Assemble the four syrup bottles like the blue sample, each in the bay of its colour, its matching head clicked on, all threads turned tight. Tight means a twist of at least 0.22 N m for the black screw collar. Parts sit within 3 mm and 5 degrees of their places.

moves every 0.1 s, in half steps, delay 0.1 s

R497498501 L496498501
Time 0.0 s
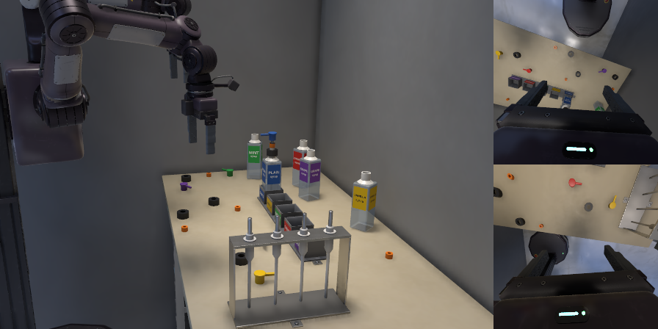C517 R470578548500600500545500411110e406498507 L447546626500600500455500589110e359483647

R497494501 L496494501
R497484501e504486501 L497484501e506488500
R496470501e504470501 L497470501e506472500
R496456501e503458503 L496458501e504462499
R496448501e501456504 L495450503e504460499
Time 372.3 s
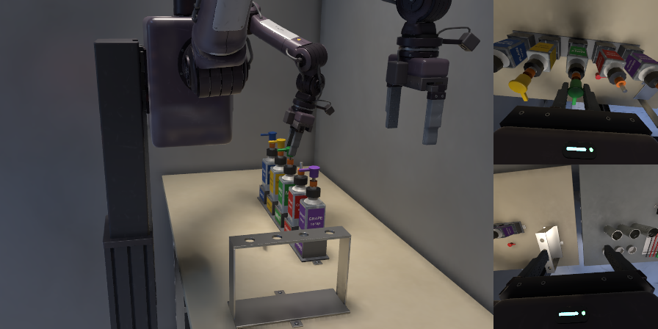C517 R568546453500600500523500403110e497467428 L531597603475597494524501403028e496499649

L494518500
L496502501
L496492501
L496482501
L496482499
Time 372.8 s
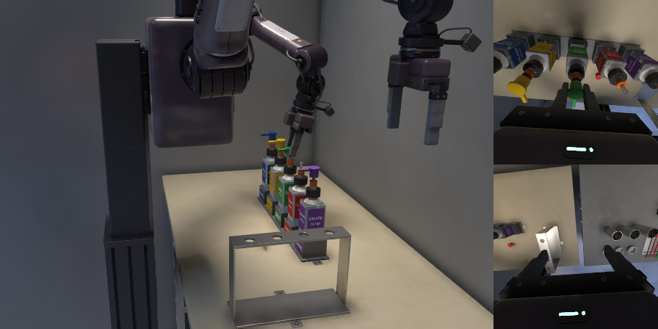C517 R569546453500600500523500403110e497467428 L531597604474596494524500403027e495499650

L496488499
hold
hold
hold
hold
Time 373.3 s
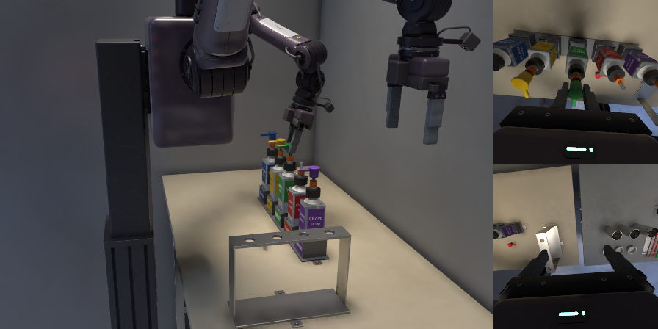C517 R568546453500600500523500403110e497467428 L531595603474597494524500403027e495498650

hold
hold
L497508501
L497516501
L497514501
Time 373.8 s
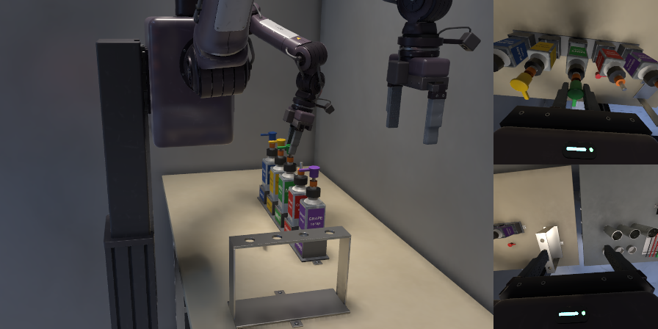C517 R568546453500600500523500403110e497467428 L531598604474596494524500403027e495499650

hold
L498498499
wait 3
L497500501500500500519
hold
hold
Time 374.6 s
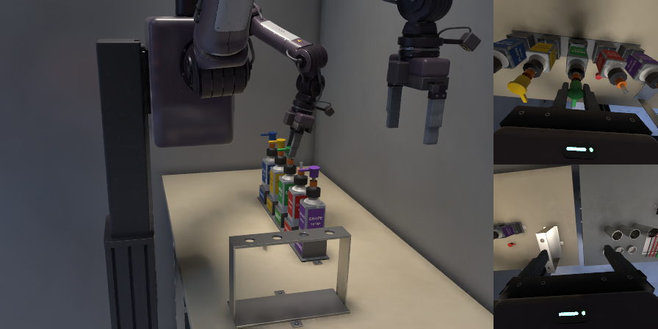C517 R568546453500600500523500403110e497467428 L531598604474596494524500403027e495500650

hold
hold
hold
L498490499
L498476499e497484497
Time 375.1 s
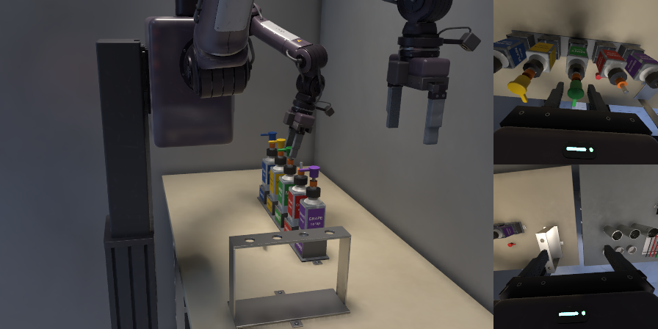C517 R568546453500600500523500403110e497467428 L531596603474596494524500403046e495499650

L496456499500496500500e488476498
L496432499500492500500e480462496
L492428491501484498500e472456497
L486442479501474496500e472472502
L476476463502466494500
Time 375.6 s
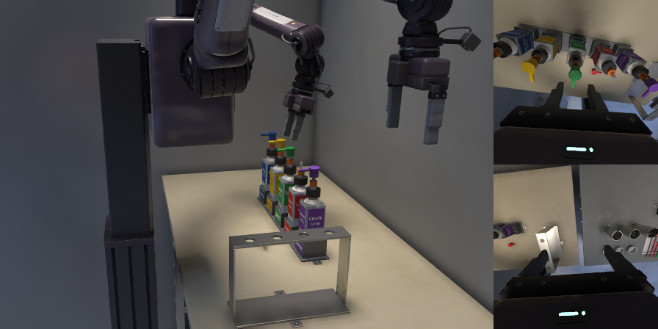C517 R568546453500600500523500403110e497467428 L529581600478597491539500408046e488491650

L468514448502458494500
L463544438504450495500
L462560435506444494500
L461570437506442494500
L465574440506444494500
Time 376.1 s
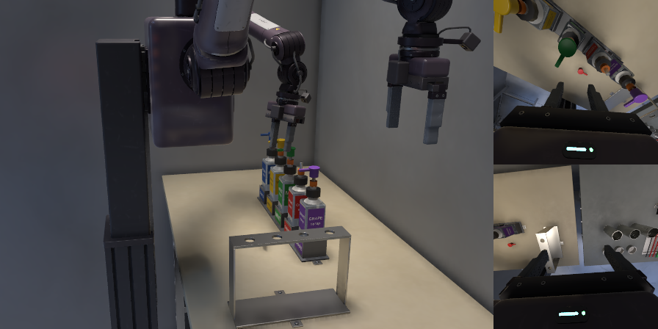C517 R568546453500600500523500403110e497467428 L520594585488599488575501433046e491499652

L465578445506444494500
L468580450508442494500
L472584457508442496500
L476588463508442496500
L481592473509442497500e565570449
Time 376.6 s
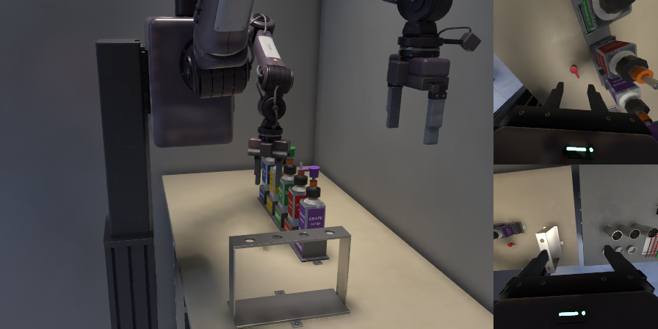C517 R568546453500600500523500403110e497467428 L511620571499600493599500487046e509513642

L485596481509444499500e553572452
L489594490508448501500e534574459
L493586496508454501500e522568469
L496568501504468499500
L496544501503484499500
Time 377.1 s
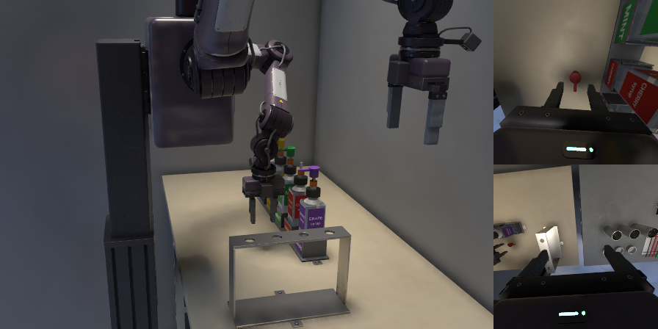C517 R568546453500600500523500403110e497467428 L510642569500600500596500527046e518532632

L497524503
hold
hold
hold
hold
L498506499
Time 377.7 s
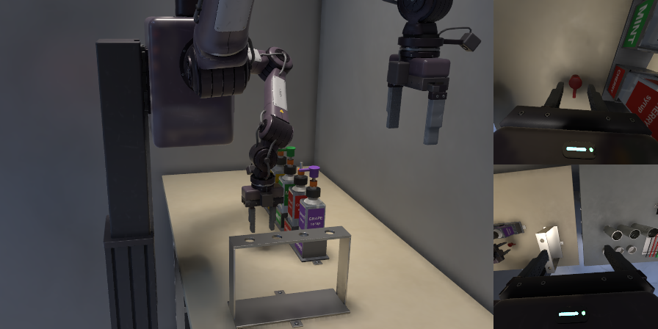C517 R568546453500600500523500403110e497467428 L510644569500600500596500528046e518534631

L498516499e492520504
L497522501e487528508
L497524501e487528506
L497524501e493520502
L497524501
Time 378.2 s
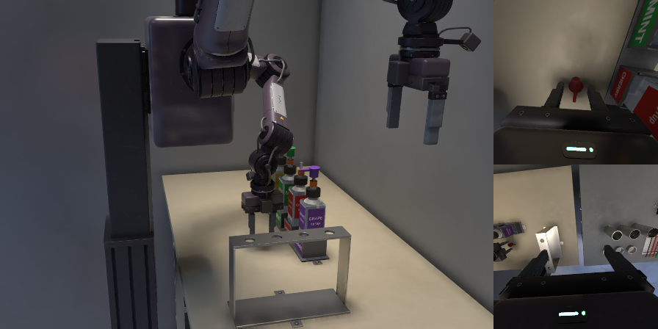C517 R568546453500600500523500403110e497467428 L510650568500600500596500528046e516541632

L497520501
L497516501
L497508501
hold
hold
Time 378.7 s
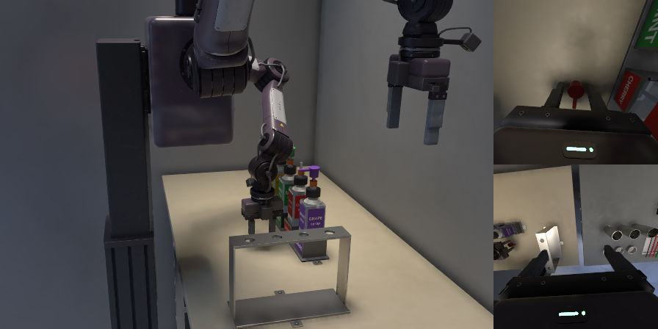C517 R568546453500600500523500403110e497467428 L510654568500600500596500528046e516543631

L497498501500498500460
L497498501500498500460
L498500499500500500460
hold
hold
L497498501498500499465
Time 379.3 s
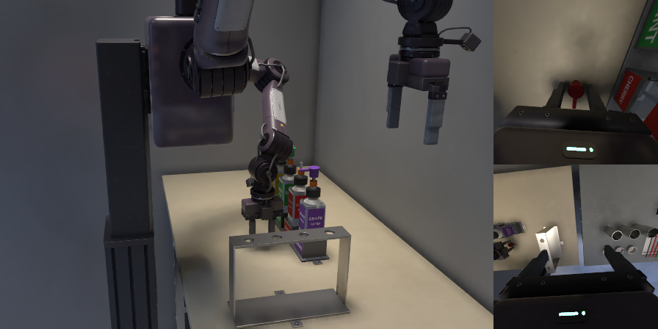C517 R568546453500600500523500403110e497467428 L510654568500600500596500528028e516543631

hold
L499500504500500500500
L499498502
L498482499
L497462501500504500500
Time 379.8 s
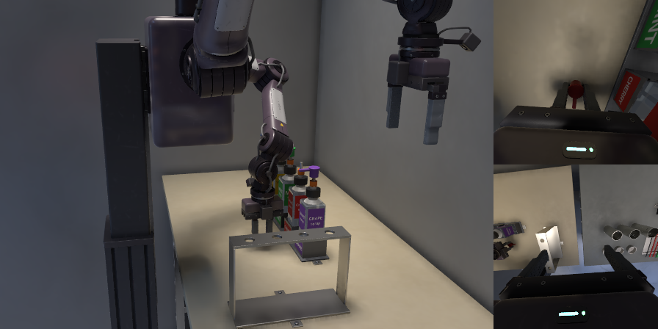C517 R568546453500600500523500403110e497467428 L510652568500600500596500528027e515542632

L497434501500522500500
L499408502500540500500e515430507
L501396503500556500500
L503392503500566500500
L507392504500568500500
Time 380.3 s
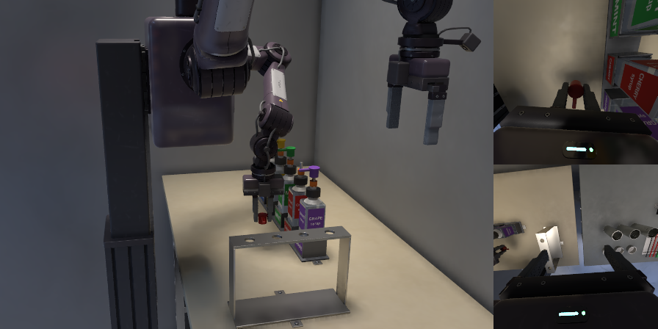C517 R568546453500600500523500403110e497467428 L510631568500600499600500495027e517524634

L512394508502568501500
L524396512502570501500e479412514
L533400515500570500500e467416519
L546406521500568500500e459430523
L558414527500568500500e458442520
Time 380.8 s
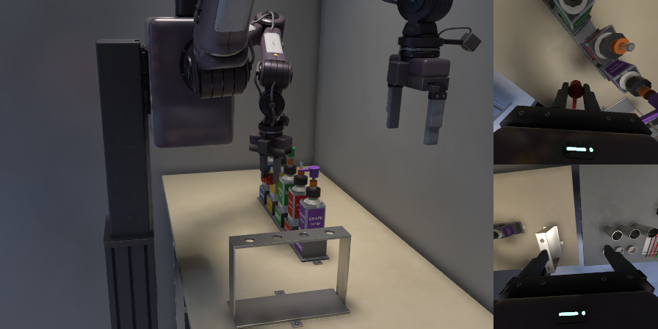C517 R568546453500600500523500403110e497467428 L519600572500600500571500430027e510502639

L568428530499566502500e464454514
L571442529500564500500e474456502
L561470526500552500500e488464492
L546498521500536500500e499480489
L525518512501522498500
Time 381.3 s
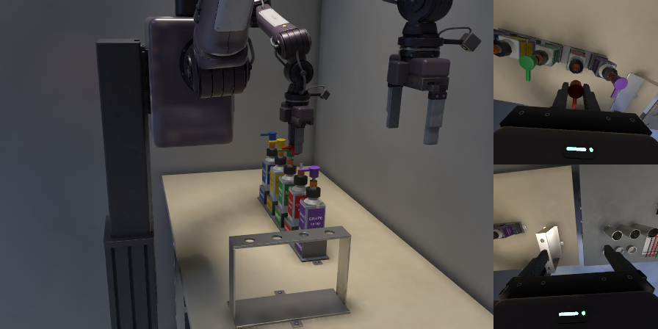C517 R568546453500600500523500403110e497467428 L535588578499600500530500405027e504491640

L507524504501510498500
L497516501
hold
hold
L497500501
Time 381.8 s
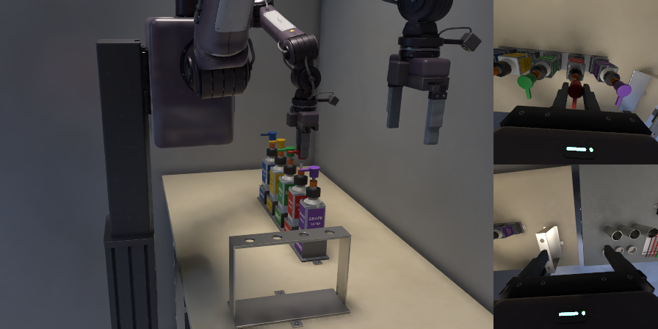C517 R568546453500600500523500403110e497467428 L537592579500600500523500403027e505493639

hold
hold
hold
L497504503
L495510503
L497516503
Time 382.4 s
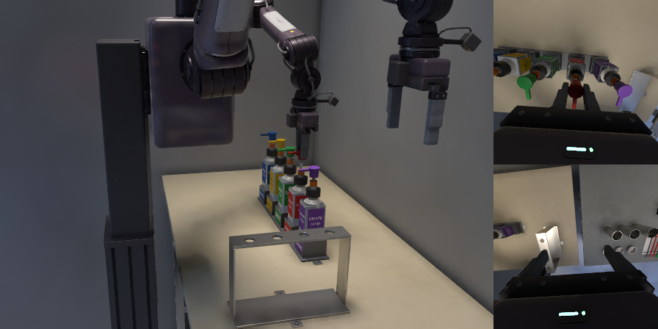C517 R568546453500600500523500403110e497467428 L537594579500600500523500403027e506494639

L497522501
L497524501
L497522501
L497518501
L496524501
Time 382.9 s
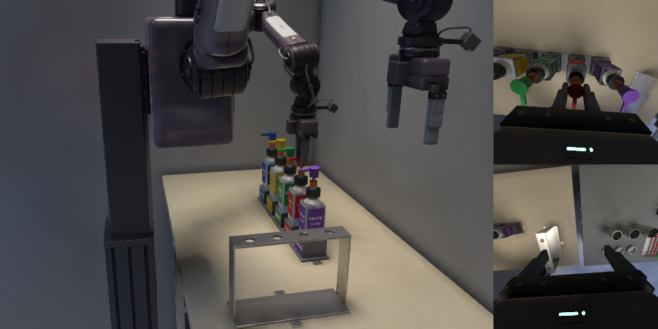C517 R568546453500600500523500403110e497467428 L537597579500600500523500403027e507496639

L497530501
L497532501
L497534503
L497530503
L497516501
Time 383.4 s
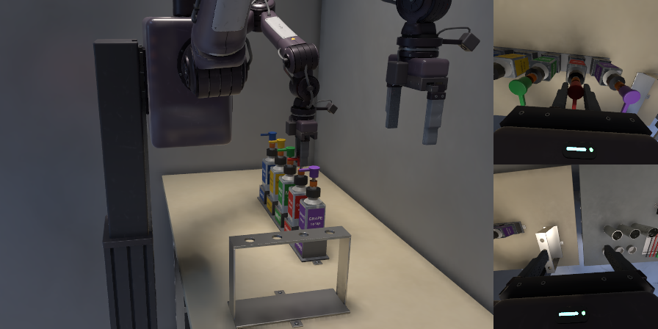C517 R568546453500600500523500403110e497467428 L537598580500600500523500403028e508497639

L496502501
L496492501
L496482501
L496480501
L494488500e499488497
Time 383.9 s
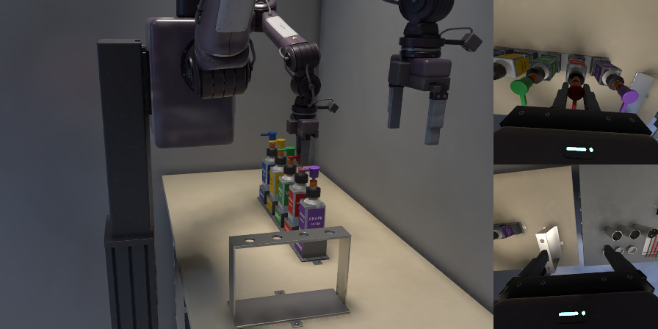C517 R569546453500600500523500403110e497467428 L537596580500600500523500403027e507496639

L496494501499502502500
L497498501
hold
hold
hold
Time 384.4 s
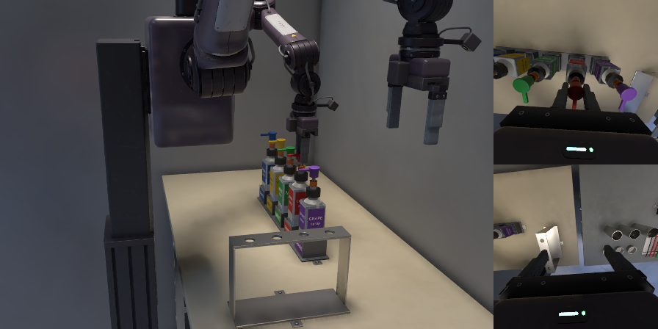C517 R568546453500600500523500403110e497467428 L537596580499600500523500403027e507494639

hold
L496510501
L497518501
L497514501
hold
hold
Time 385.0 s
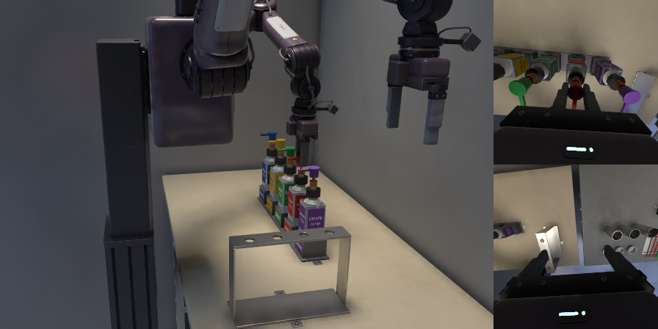C517 R568546453500600500523500403110e497467428 L537598579499600500523500403027e508496639

hold
L497498501500500500517
hold
hold
hold
hold
